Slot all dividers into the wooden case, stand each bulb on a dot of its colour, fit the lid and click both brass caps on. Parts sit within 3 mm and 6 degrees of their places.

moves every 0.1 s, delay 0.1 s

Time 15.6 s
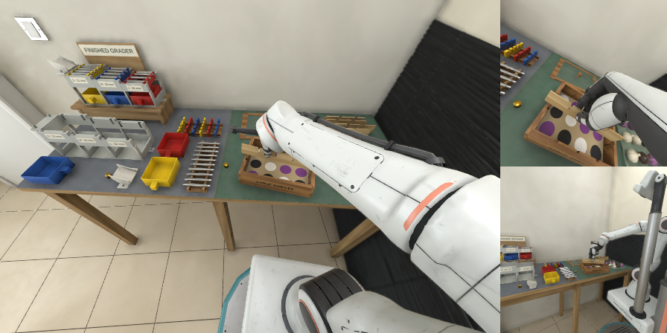C550 R515622366496599512525490596000t522557676i534576678m509577678r486560579l469559572e551535233

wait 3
R503501499500500499500
R506502499499500499500
R508502499499501499500
R508502499499501499500
R506504498
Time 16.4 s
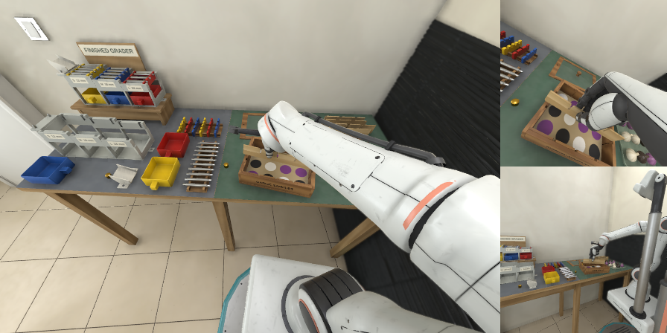C550 R518623366497599511525490596000t522557676i534577678m509577678r486560579l469559572e551535233

R504505499500500499500
R502506500
R501508500t504526490
R501510499
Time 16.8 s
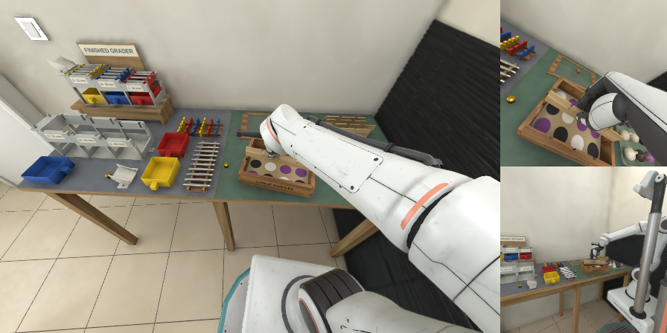C550 R519626366498599510525490596000t522557676i534577678m509577678r486560579l469559572e550535233

R500510499
R501507499500500499500
R501504500500500498500
R500505500499500496500
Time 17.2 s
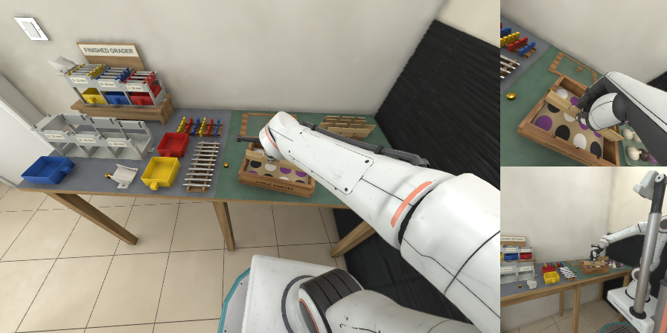C550 R519630366499599510525490596000t522557676i534576678m509577678r486560579l469559572e550534235

R498508500498500495500
R498510500499500496500
R499512500
R500517500
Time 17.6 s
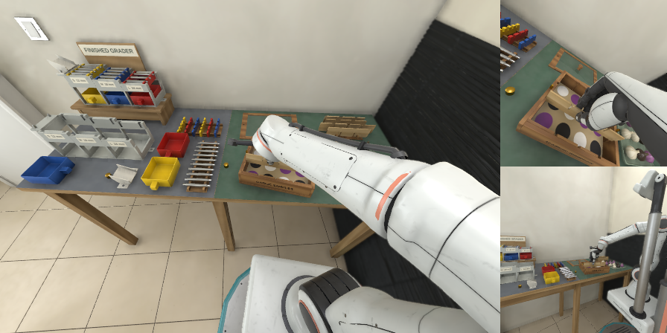C550 R519633366505599509525490596000t522557676i534576678m509577678r486560579l469559572e549534239

R500522500
R500520499
R500513499
R500506499
